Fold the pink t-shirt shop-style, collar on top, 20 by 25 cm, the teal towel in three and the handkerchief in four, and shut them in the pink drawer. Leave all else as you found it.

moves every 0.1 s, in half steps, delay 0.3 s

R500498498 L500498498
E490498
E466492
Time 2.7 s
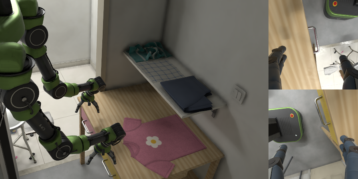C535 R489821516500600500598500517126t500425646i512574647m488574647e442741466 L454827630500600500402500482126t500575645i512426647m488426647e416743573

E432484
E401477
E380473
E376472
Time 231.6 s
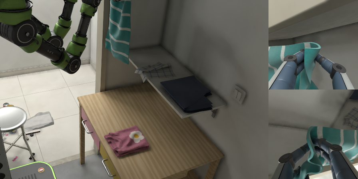C535 R498629652567536565497588453000t500489646i512504648m488507647e434700573 L481629686575534557546412492000t500508646i512495648m488496647e399705642

hold
hold
R496516492 L495514494
R494532485503500500500 L490532490500502497500
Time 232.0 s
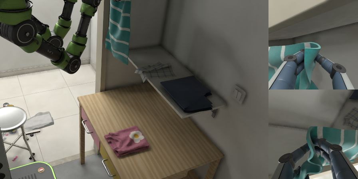C535 R498629652567536565497588453000t500489646i512504648m488507647e434700573 L481629686575534557546412492000t500508646i512495648m488496647e399705642

R491546478504498498500 L487546485500504497500
R489548474504498498500 L485548483500506497500
R488552473504500498500 L483552482500504497500
R488556473504500498500 L483556482498504496500
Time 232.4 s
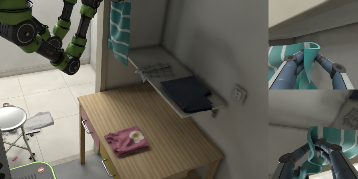C535 R498632651567536565497588453000t500489646i512504648m488507647e433702571 L480632686575534556546411492000t500508646i512495648m488496647e397707641

R488560473506498499500 L482560481497504498500
R486562472 L479560481497506498500
R485562471 L477562480497506498500
R483562469502500501500 L476564479497504498500
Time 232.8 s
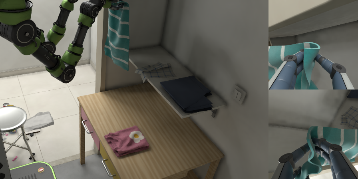C535 R496642647567534566499590456000t500489646i512504648m488507647e428710563 L478642683578532554543410491000t500508646i512495648m488496647e388714637

R480564467503500502500 L474564478496504499500
R479566464503500502500 L474566475494504498500
R479566464503500502500 L472566474493504500500
R478564463503500502500 L471566473494504501500
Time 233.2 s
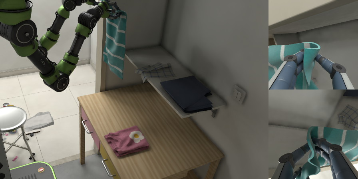C535 R494653642566533567499590457000t500489646i512504648m488507647e421717553 L474653680580532551542410492000t500508646i512495648m488496647e376721632

R475564463504500505500 L471564473494504501500
R475566463502500507500 L469564474494504501500
R472564464502498507500 L468564473494504501500
R472564464501498506500 L466562472493502502500
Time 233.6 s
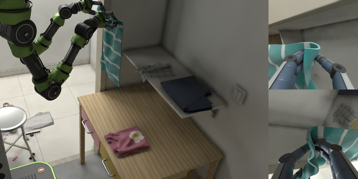C535 R490666636566532568497591459000t500489646i512504648m488507647e413723542 L469666676581534547541409494000t500508646i512495648m488496647e363725626

R471560463501500506500 L465562471495502504500
R470558460500500507500 L463560469495502504500
R468558460501500508500 L463558469495504504500
R468558460500500510500 L463556469492504504500
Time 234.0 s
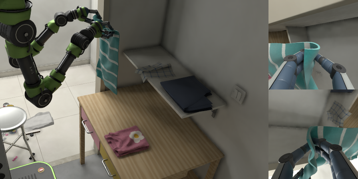C535 R486678629564534569494592461000t500489646i512504648m488507647e404726531 L464678671582536544542409497000t500508646i512495648m488496647e349727619

R465556461500500510500 L461556468492502504500
R465554461498500509500 L460554467494502505500
R463552459498500509500 L458552466494504505500
R463550459498500509500 L457550467494504505500
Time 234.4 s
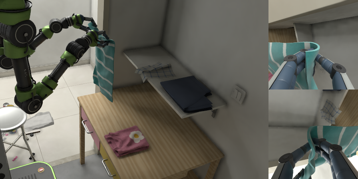C535 R480689622562537569489591461000t500489646i512505648m488507647e395728520 L458689665582540541544410499000t500508646i512495648m488496647e336727614

R462548458498500509500 L457550467491504506500
R460548460498500509500 L457548467491502506500
R460546460497500510500 L457544467491502506500
R459542461497498510500 L457542467494502505500
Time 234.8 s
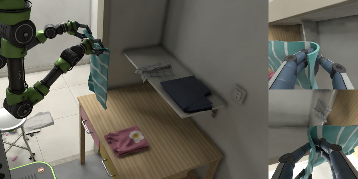C535 R474699615560541569484590460000t500489646i512505648m488507647e386727509 L450699660581544538547412502000t500508646i512495648m488496647e323725609

R461538462497498510500 L457538470494504505500
R462538464497500508500 L457536470492504507500
R462536464497500508500 L459534471492504507500
R464532465497500508500 L462532471492504507500
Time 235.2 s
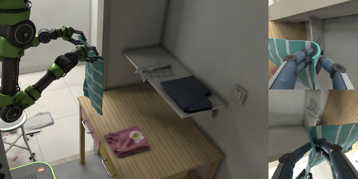C535 R467707608557546568478589459000t500489646i512505648m488507647e378724500 L443708654580549534550413506000t500508646i512495648m488496647e312721606

R464530468496498509500 L463530472494504505500
R466528469496498509500 L465528473494502505500
R469526471497498508500 L465526476495502506500m500519490
R472522474495500506500 L469522479495502506500
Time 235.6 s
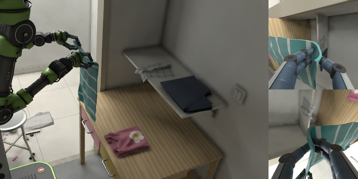C535 R460714602554550568474586457000t500489646i512505648m488507647e372720491 L435714648579553530553416509000t500508646i512495648m488496647e302717603

R482514481 L481514485
R492506491499500502500 L492506494
hold
hold
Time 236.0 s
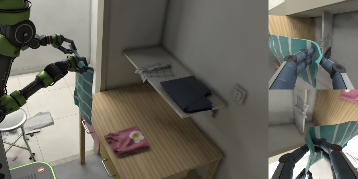C535 R454719596550554567470584455000t500489646i512505648m488507647e367717485 L429719643578557526556418511000t500508646i512495648m488496647e294712602

hold
L499498502500500500500
hold
hold
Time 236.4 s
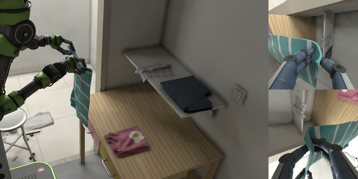C535 R452720595550555567469584454000t500489646i512505648m488507647e366716483 L428720642577558526557419511000t500508646i512495648m488496647e293711602

hold
hold
L502500501
hold
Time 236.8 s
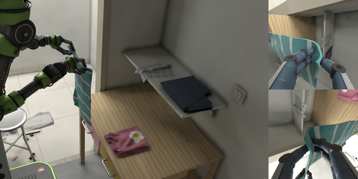C535 R452720595550555567469583454000t500489646i512505648m488507647e366716483 L428720642577558526557419512000t500508646i512495648m488496647e293711602

hold
hold
hold
hold
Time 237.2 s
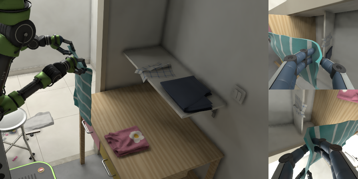C535 R452720595550555567469583454000t500489646i512505648m488507647e366716483 L428720642577558526557419512000t500508646i512495648m488496647e293711602

hold
hold
hold
hold
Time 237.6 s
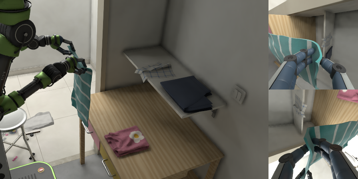C535 R452720595550555567469584454000t500489646i512505648m488507647e366716483 L428720642577558526557419512000t500508646i512495648m488496647e293711602

hold
hold
hold
hold
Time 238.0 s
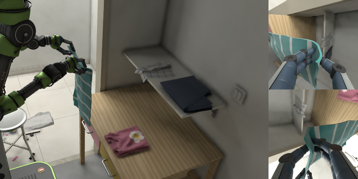C535 R452720595550555567469583454000t500489646i512505648m488507647e366716483 L428720642577558526557419512000t500508646i512495648m488496647e293711602

hold
hold
hold
hold
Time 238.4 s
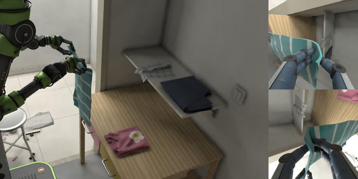C535 R452720595550555567469583454000t500489646i512505648m488507647e366716483 L428720642577558526557419512000t500508646i512495648m488496647e293711602

hold
hold
hold
hold
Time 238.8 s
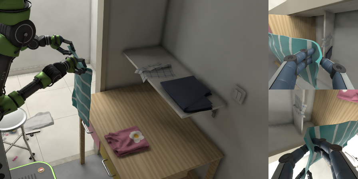C535 R452720595550555567469583454000t500489646i512505648m488507647e366716483 L428720642577558526557419512000t500508646i512495648m488496647e293711602

hold
hold
hold
R501500498 L499502502
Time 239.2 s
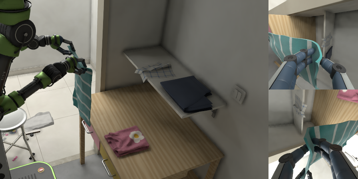C535 R452720595550555567469583454000t500489646i512505648m488507647e366716483 L428720642577558526557419512000t500508646i512495648m488496647e293711602

R501508498e499510502 L499508502e501510498
R501518498e499520502 L499518502e501520498
R503528500e499532502 L502528501e501532498
R503536500e499540502 L502536501e501540498
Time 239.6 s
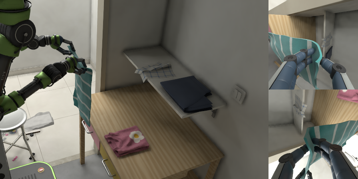C535 R452720595550555567469584454000t500489646i512505648m488507647e366716483 L428720642577558526557419512000t500508646i512495648m488496647e293711602

R503546500e499546502 L502546501e501546498
R501554498e498548499 L499554502e501548498
R501558498e498548499 L499560502e500548497
R501554498e500548500 L499554502e501550498
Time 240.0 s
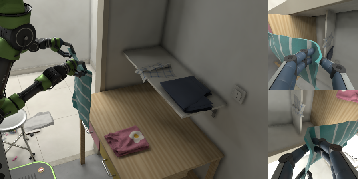C535 R452725595550555567469584454000t500489646i512505648m488507647e366720483 L428725642577558525557419512000t500508646i512495648m488496647e293716602

R501550498e500550500 L502548501e501550498
R501546498e500550500 L502546501e503550500
R501548498e500550500 L502548501e501550498
R503548500e500550500 L500550500e501550498
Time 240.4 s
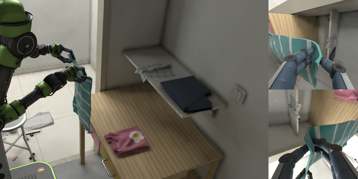C535 R452736595550555567469584454000t500489646i512505648m488507647e366729483 L428736642577558525557419512000t500508646i512495648m488496647e292725602

R503550500e500550500 L499550502e501550498
R501548498e500550500 L499548502e501550498
R501550498e500550500 L500548503e501550498
R501548498e500550500 L502546501e501550498
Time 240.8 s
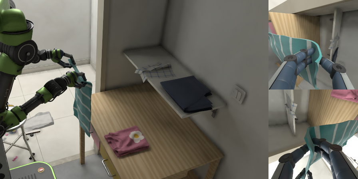C535 R452745595550555567469584454000t500489646i512505648m488507647e366738483 L428745642577558525557419511000t500508646i512495648m488496647e292734602

R503546500e502550501 L502546501e501550498
R503548500e500550500 L500548500e501550498
R501546498e500550500 L499548502e501550498
R501550498e500550500 L499550502e501550498
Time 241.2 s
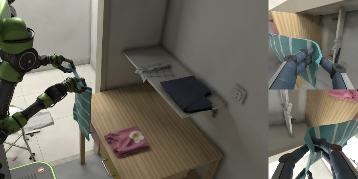C535 R452754595550555567469584454000t500489646i512505648m488507647e366747483 L428754642577558525557419512000t500508646i512495648m488496647e292743602

R501546498e500550500 L502546501e501550498
R501548498e500550500 L502548501e503550500
R501548498e500550500 L502548501e501550498
R503550500e500550500 L499550502e501550498
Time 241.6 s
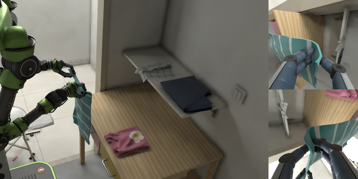C535 R452763595550555567469584454000t500489646i512505648m488507647e366756483 L428763642577558525557419512000t500508646i512495648m488496647e292752602

R503550500e502550501 L499548502e501550498
R503548500e502550501 L499546502e501550498
R501548498e500550500 L502546501e501550498
R501546498e500550500 L502548501e503550500
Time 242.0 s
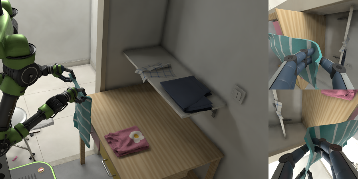C535 R452772595550555567469584454000t500489646i512505648m488507647e366766483 L428772642577558525557419511000t500508646i512495648m488496647e292761602

R501548498e500550500 L502548501e501550498
R501546498e500550500 L500546500e501550498
R501548498e500550500 L499546502e501550498
R501544498e502550501 L499544502e501550498
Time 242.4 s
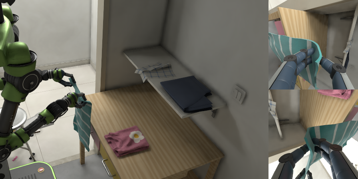C535 R452781595550555567469584454000t500489646i512505648m488507647e366775483 L428781642577558525557419511000t500508646i512495648m488496647e292770602

R503538500e500550503 L500538503e503550500
R503528500e500542503 L502528501e503542500
R503518500e500528503 L502518501e503528500
hold
